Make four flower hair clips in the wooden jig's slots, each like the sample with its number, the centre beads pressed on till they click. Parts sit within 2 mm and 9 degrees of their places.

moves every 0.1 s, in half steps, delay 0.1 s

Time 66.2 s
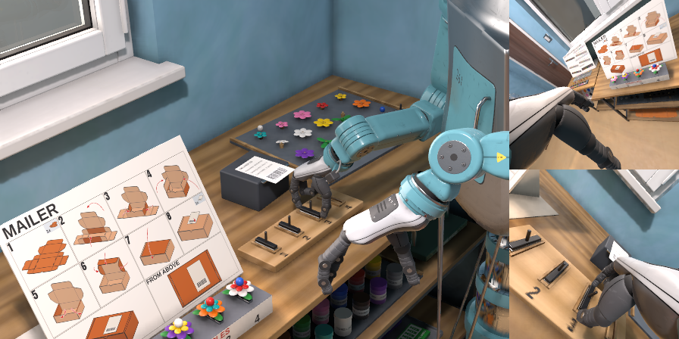C529 R521736619500600500423500564034t515512624i515579626m506544565e597693651 L534672471500600499600500502096t515512623i521394624m504394625e625610444

Rt500494500i500507500m500500502
Rt500496500m500500505
Rm500500506
Rm500500506
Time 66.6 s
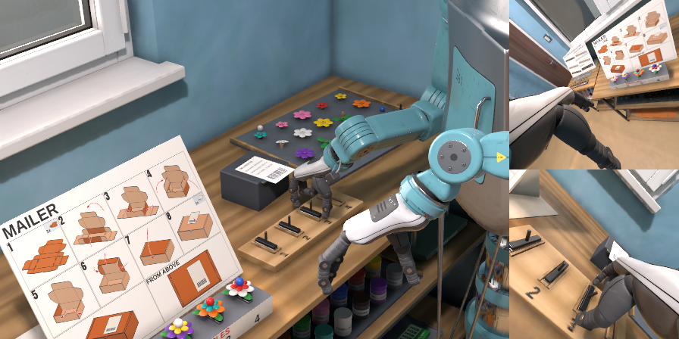C529 R521736619500600500423500564041t514508624i515585626m506543569e597693651 L534672471500600499600500502096t515512623i521394624m504394625e625610444

hold
hold
R500498500m500500501
hold
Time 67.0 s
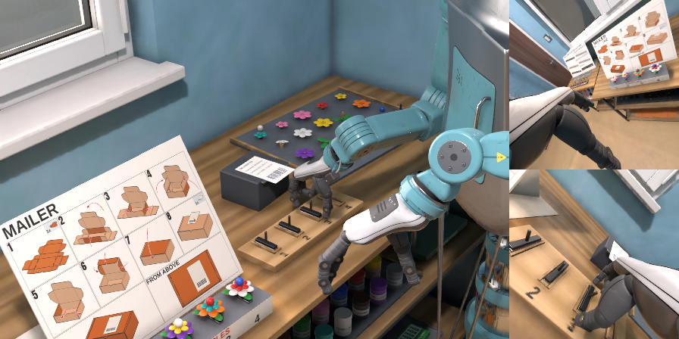C529 R521736619500600500423500564042t515507624i515586626m506543574e597693651 L534672471500600499600500502096t515512623i521394624m504394625e625610444

R500496500
R500492500
R500486500
R500482500
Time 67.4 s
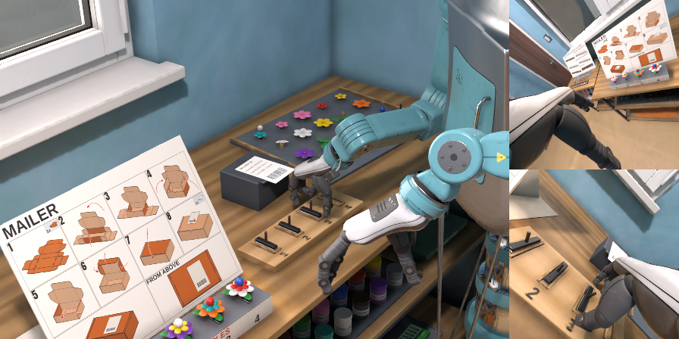C529 R521734619500600500423500564042t515507624i515586626m506543574e596693651 L534672471500600500600500502096t515512623i521394624m504394625e625610444

R500480500
R500482500
R500482500
R500482500
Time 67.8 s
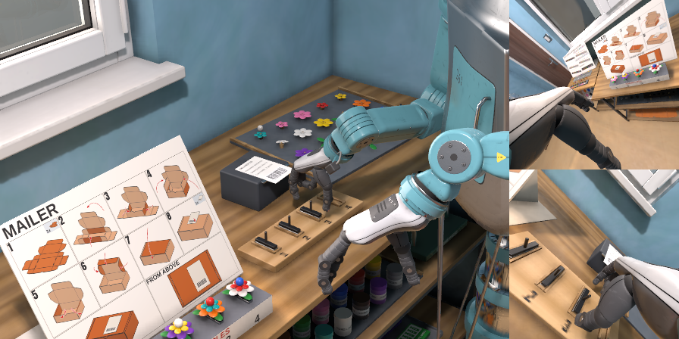C529 R521730619500600500423500563042t515507624i515586626m506543574e596693651 L534672471500600500600500502096t515512623i521394624m504394625e625610444

R500484500
hold
hold
R501498503
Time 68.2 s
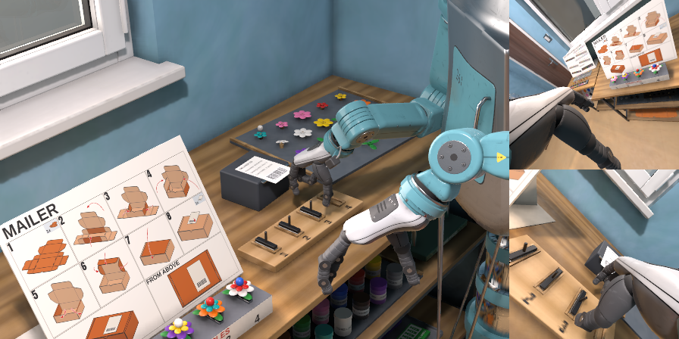C529 R521728620500600500423500564042t515507624i515586626m506543574e596693650 L534672471500600499600500502096t515512623i521394624m504394625e625610444

R507490512t500505500i500496500
R516482523
R533480548500504500500i500496500
R546484571502506501500t500504500i500495500e548484561
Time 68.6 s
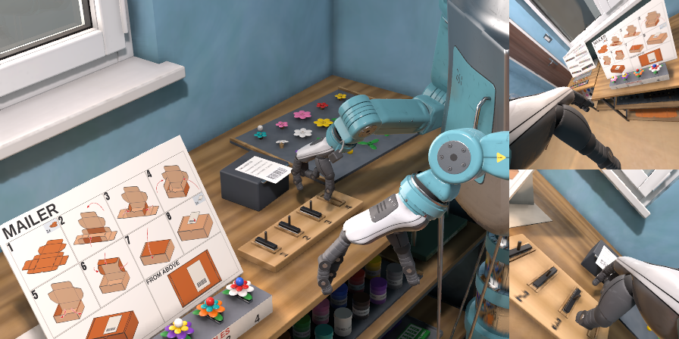C529 R524725625500600500423500564036t515512624i515582626m506543574e599692655 L534672470500600500600500502096t515512623i521394624m504394625e625610444

R556490585502510501500i500495500e561474571
R559494592500512500500t501504500e568468571
R561498593500514500500i500496500e573460567
R561502593501514498500t500501500i500499500
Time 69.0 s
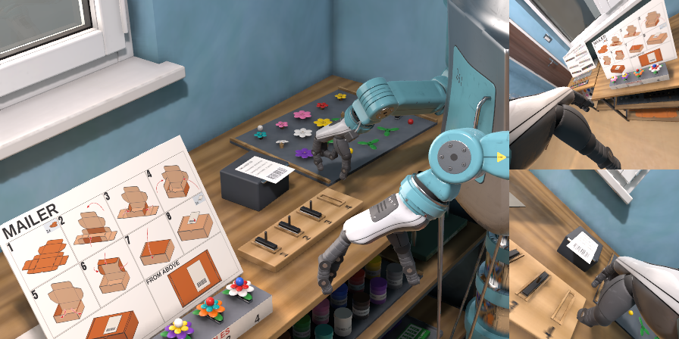C529 R538723646499600500430500571029t515516624i515576626m506543574e613685670 L534672471500600500600500502096t515512623i521394624m504394625e625610444

R560504595501514498500i500501500
R559504596500512500500i500501500
R557502595502512501500
R557502595502514501500
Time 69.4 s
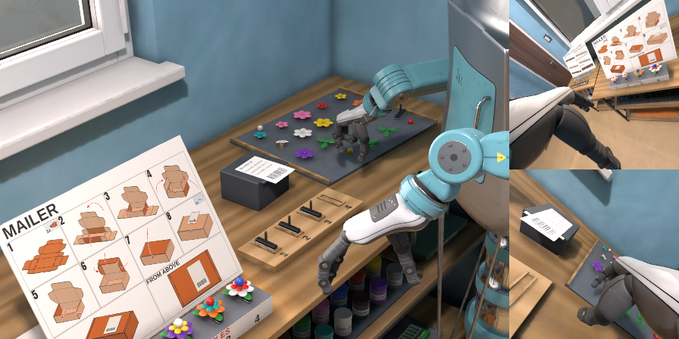C529 R549724664500600500436500576029t515516624i515577626m506543574e629672681 L534672471500600500600500502096t515512623i521394624m504394625e625610444

R557504595501514498500e561426535
R556504597501514498500e554424531
R555504599502514501500e552426520
R553504597502514501500e552436505
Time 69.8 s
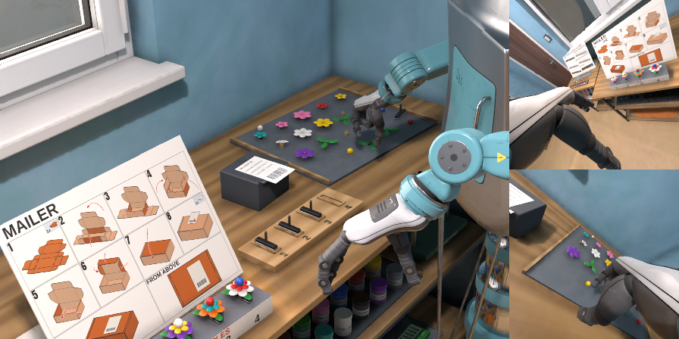C529 R562725687500600500445500583029t515516624i515577626m506543574e641656688 L534672471500600500600500502096t515512623i521394624m504394625e625610444

R553502597500514500500e555458479
R552502599500514500500e554484454
R551504601503514499500e544502448
R549504600503514499500e533512450
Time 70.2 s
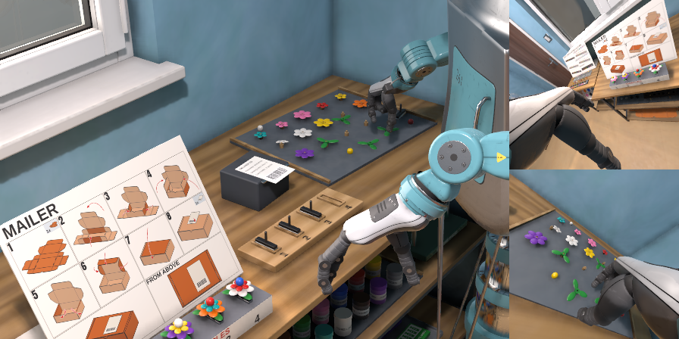C529 R571725705500600500452500588029t515516624i515577626m506543574e652651681 L534672471500600500600500502096t515512623i521394624m504394625e625610444

R549504600500514500500e521518457
R549504600500514500500e510522466
R546502600502514501500e499526476
R546502600503512499500e491532482
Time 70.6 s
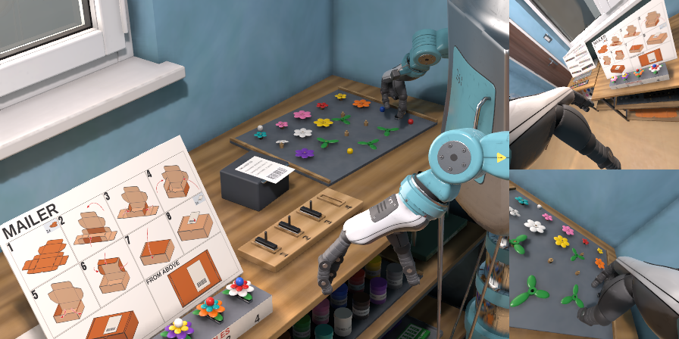C529 R582726729500600500462500593029t515516624i515577626m506543574e654655674 L534672471500600500600500502096t515512623i521394624m504394625e625610444

R545504595503510499500e485530490
R541506587500506500500e484514509
R530512563e485502519
R518516538e490500515
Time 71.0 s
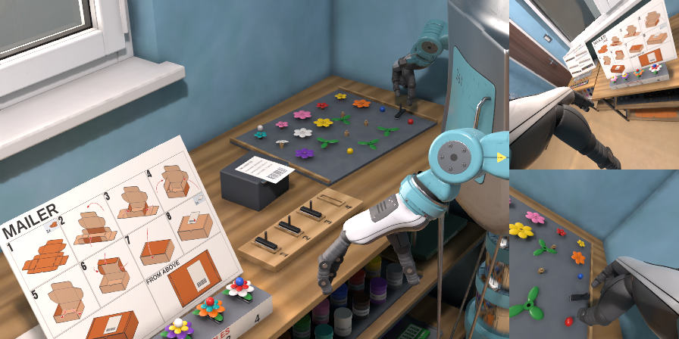C529 R590728745500600499466501594029t515516624i515577626m506543574e651658676 L534672471500600499600500502096t515512623i521394624m504394625e625610444

R506512516503502499500e493502507
R501506506e497502501
hold
hold
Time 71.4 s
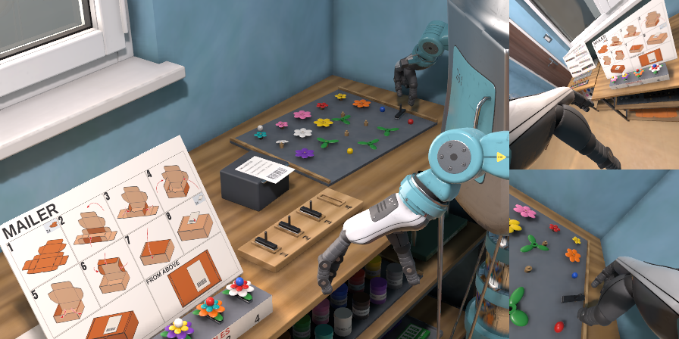C529 R591729746500600500466500594029t515516624i515577626m506543574e650658677 L534672471500600499600500502096t515512623i521394624m504394625e625610444

hold
R495504497t500506500i500494500
R491510496t500511500i500488500
R488514497t500505500i500495500
R489514498t500505499i500495499m500500499
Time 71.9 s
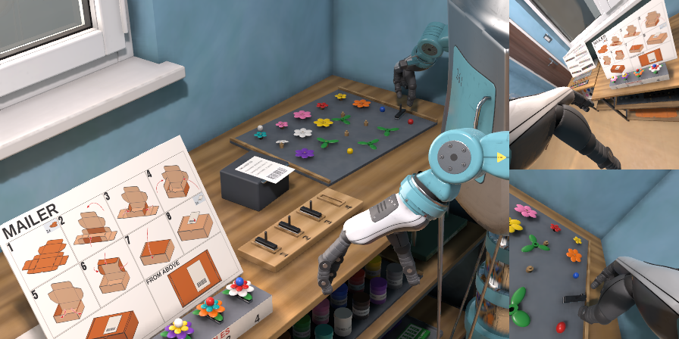C529 R589731746500600500466500594019t515523624i515569626m506543574e649660676 L534672471500600500600500502096t515512623i521394624m504394625e625610444

R492514497t500501500i500497500m500500501
R494516498t500503500m500500501
R496518499t500503500i500498500
R498518499t500501500i500497499
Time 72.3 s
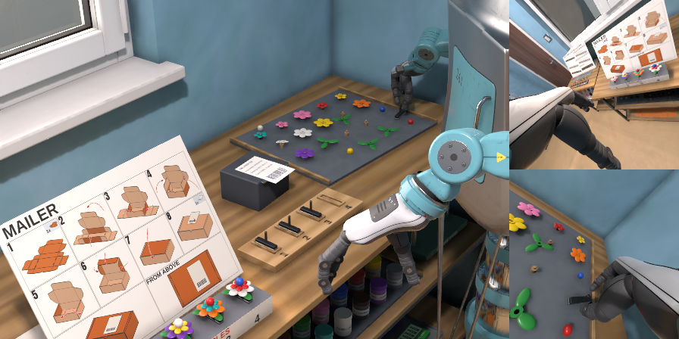C529 R588734745500600500466500594014t515526624i515566626m506543574e647662676 L534672471500600500600500502096t515512623i521394624m504394625e625610444

R500512500t500505499i500493498m500500498
R500506500t500499500i500499500m500501500
Rt500503500i500498500m500500499
Rt500504499i500497499m500500497
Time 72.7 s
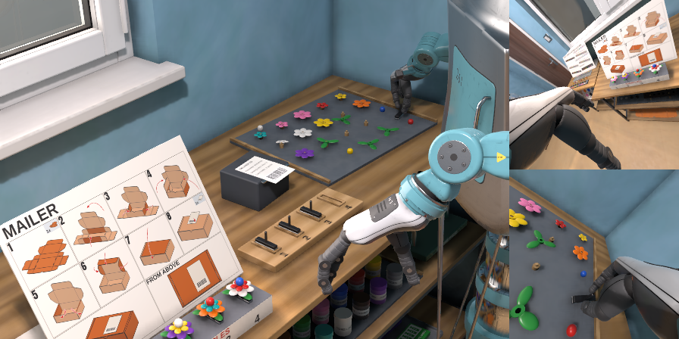C529 R588736745500600500466500594011t515528624i515563625m506544574e647663676 L534672471500600500600500502096t515512623i521394624m504394625e625610444

Rt500500501i500503500m500500501
Rt500502501i500498501
Rt500503501i500499501
Rt500505500
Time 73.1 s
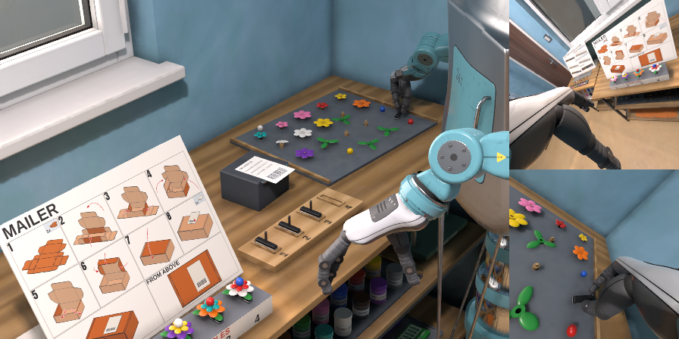C529 R588736745500600500466500594007t515531625i516561625m506544574e647663676 L534672471500600499600500502096t515512623i521394624m504394625e625610444

Rt500506500i501495500
Rt500505500i500496500
Rt500505500i500495500
Rt500505500i500495500
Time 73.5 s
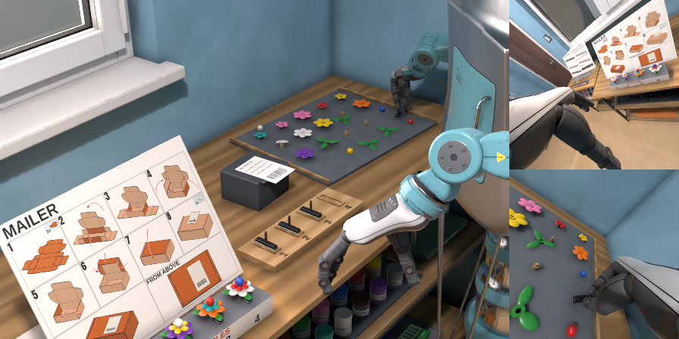C529 R588736745500600500466500594000t515537625i516557626m506544575e647663676 L534672471500600499600500502096t515512623i521394624m504394625e625610444

Rt500505500i501495500
Rt500503499i500497499
Rt500506497i501495497m500500497
hold
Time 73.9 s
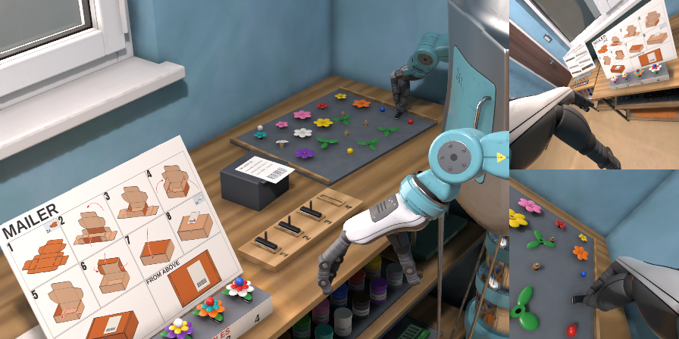C529 R588736745500600500466500594000t515538625i516555626m506544574e647663676 L534672471500600500600500502096t515512623i521394624m504394625e625610444

Rt500508498i501493498m500500497
Rt501507499m500500497
hold
Rm500500497
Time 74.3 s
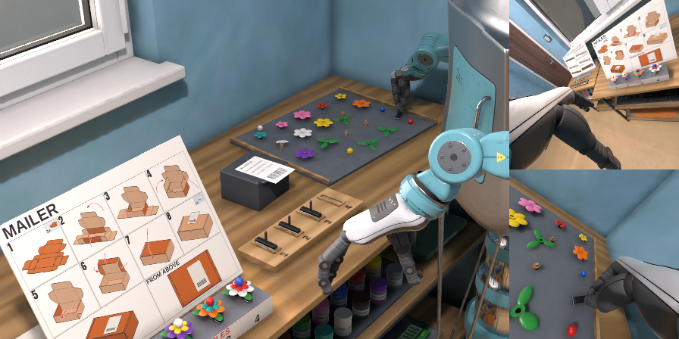C529 R588736745500600500466500594000t515539625i516555626m506544570e647663676 L534672471500600500600500502096t515512623i521394624m504394625e625610444

R500498500
R500488500500498500500m500500497
R500480500500496500500
R498480499500490500500
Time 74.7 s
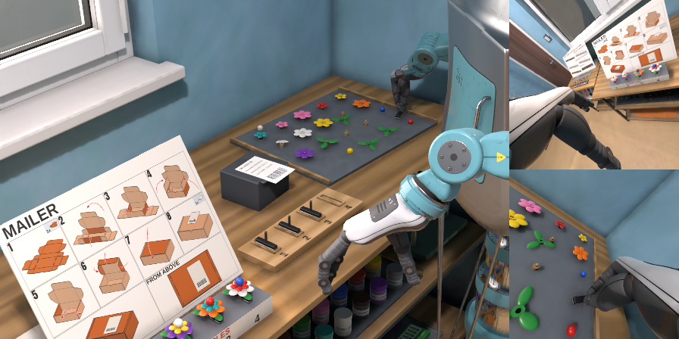C529 R588734745500600500465500594000t515539625i516555626m506544567e648661676 L534672471500600499600500502096t515512623i521394624m504394625e625610444

R498484499500484500500
R496488499500480500500
R496490499500480500500e507480512
R495494497500478500500e504490505
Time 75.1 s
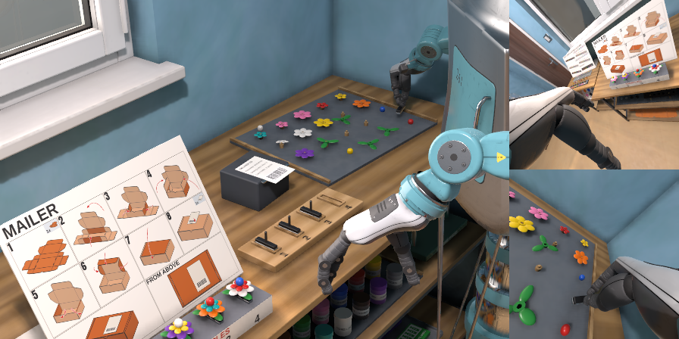C529 R587731745500600500453500588000t515539625i516555626m506544566e650656679 L534672471500600499600500502096t515512623i521394624m504394625e625610444

R492494497499478502500e502496501
R491496496499478502500e499500502
R491498496500480500500e498500503
R491500496500480500500e496504502
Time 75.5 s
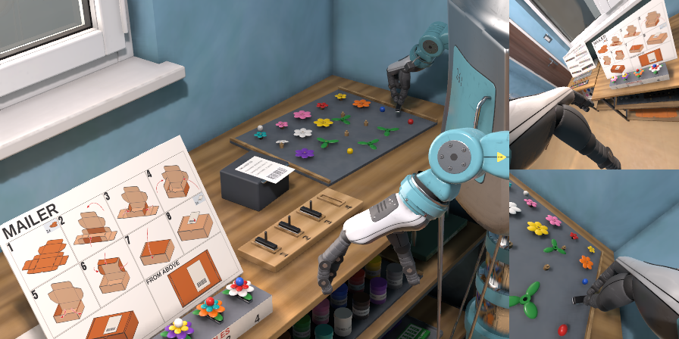C529 R585730744500600500441500581000t515539625i516555626m506544566e650656679 L534672471500600500600500502096t515512623i521394624m504394625e625610444

R489502498500480500500e496504502
R492504497500482500500e493506503
R492506497500482500500e493506503
R494508498500480500500e492504504
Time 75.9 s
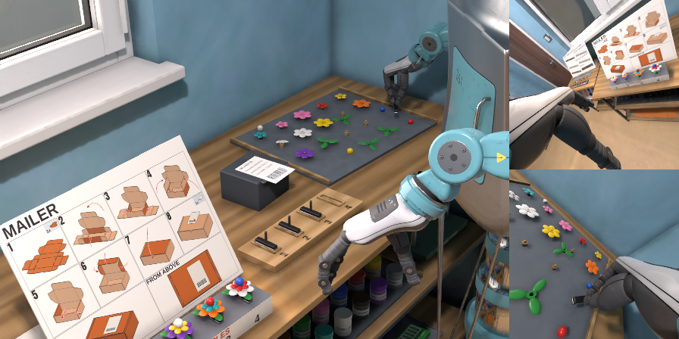C529 R584731744500600500431500572000t515539625i516555626m506544566e649657680 L534672471500600499600500502096t515512623i521394624m504394625e625610444

R496510499500482500500e493500507
R497510498500486500500e494498508
R499512497500492500500
R500508500500496500500
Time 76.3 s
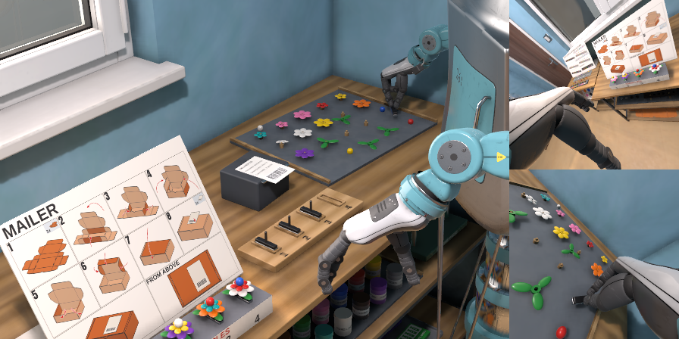C529 R583733743500600500423500563000t515539625i516555626m506544566e648657681 L534672471500600500600500502096t515512623i521394624m504394625e625610444

hold
hold
hold
R500502500
R500508500
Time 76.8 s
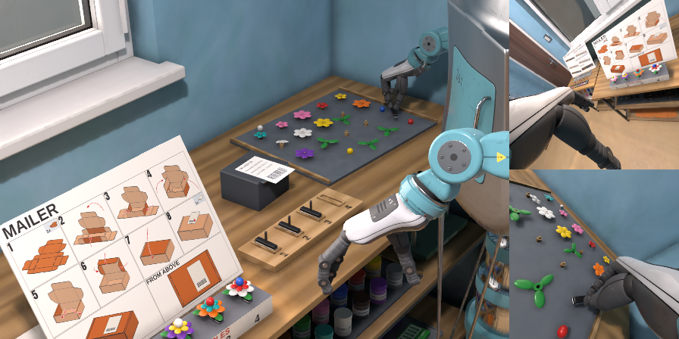C529 R583734743500600500422500563000t515539625i516555626m506544566e647657681 L534672471500600499600500502096t515512623i521394624m504394625e625610444

R500510500
R500510500
R500510500
R500508500t502507498
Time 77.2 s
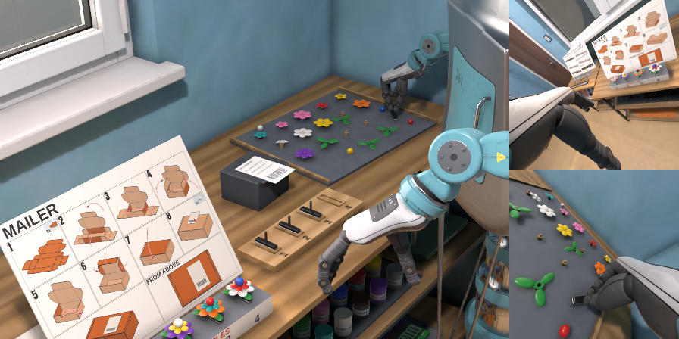C529 R583736743500600500422500563000t515539625i516555626m506544566e646658681 L534672471500600499600500502096t515512623i521394624m504394625e625610444

R500504500
R500500500
hold
hold
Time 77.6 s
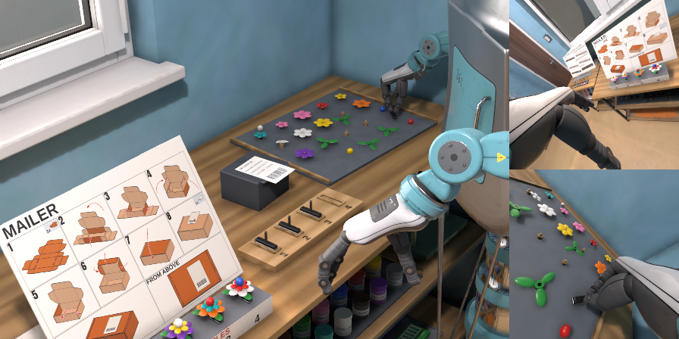C529 R583736743500600500422500563000t515539625i516555626m506544566e646658681 L534672471500600500600500502096t515512623i521394624m504394625e625610444

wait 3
Rt502506498i501495498
Rt500502500i500498500
Rt500499500i500501500
Rt500499500i500501500
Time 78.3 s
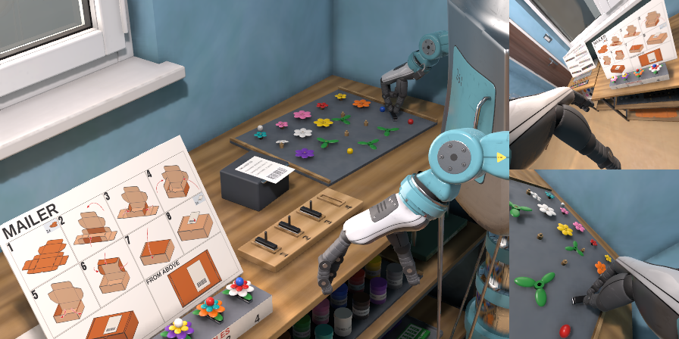C529 R583736743500600500422500563000t515538625i516556626m506544566e646658681 L534672471500600500600500502096t515512623i521394624m504394625e625610444

Rt500498500i500502500
Rt500498500i499503500
Rt500494499i499505499m500500501
Rt500490499i499510499m500501503
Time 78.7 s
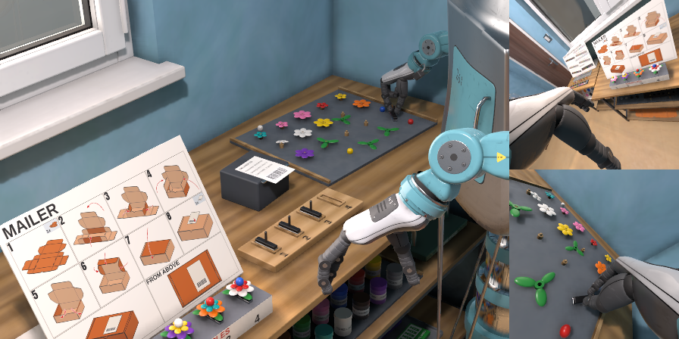C529 R583736743500600500422500563001t515535625i516558626m506544566e646658681 L534672471500600500600500502096t515512623i521394624m504394625e625610444

Rt500486500i499514500m500501504
Rt500484500i500517500m500501504
Rt500483500i500517500
Rt500485500i500515500m500500502
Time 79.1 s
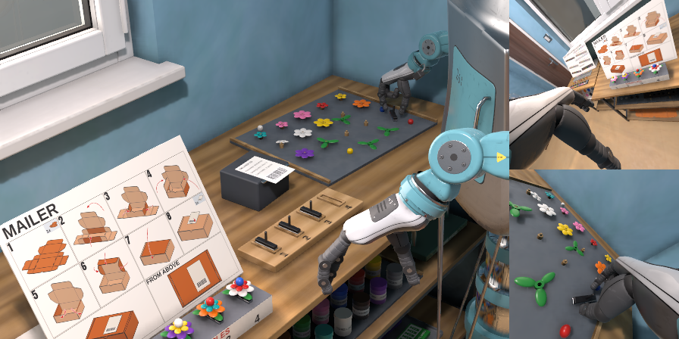C529 R583736743500600500422500563029t515517625i515577625m507545571e646658681 L534672471500600499600500502096t515512623i521394624m504394625e625610444

Ri500509500m500499503
hold
hold
hold
hold
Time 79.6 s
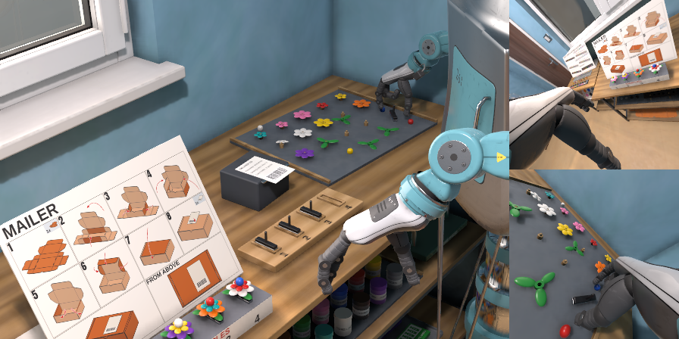C529 R583736743500600500422500563043t515507625i515586625m507544574e646658681 L534672471500600499600500502096t515512623i521394624m504394625e625610444

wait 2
R500496500
R500494500
R501488498
R501482498
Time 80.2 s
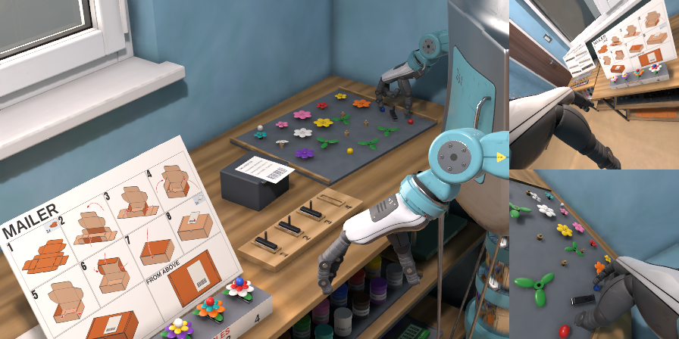C529 R583735743500600500422500563043t515507625i515586625m507544574e647657681 L534672471500600499600500502096t515512623i521394624m504394625e625610444

R500478500
R500480500e504502493
R500488500
hold
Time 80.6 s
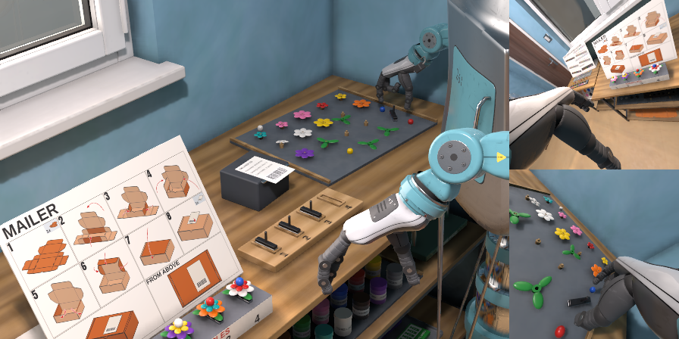C529 R583731743500600500422500563043t515507625i515586625m507544574e648657680 L534672471500600499600500502096t515512623i521394624m504394625e625610444

hold
hold
R500500500500510500500
R500500500500518500500
R500500500500526500500
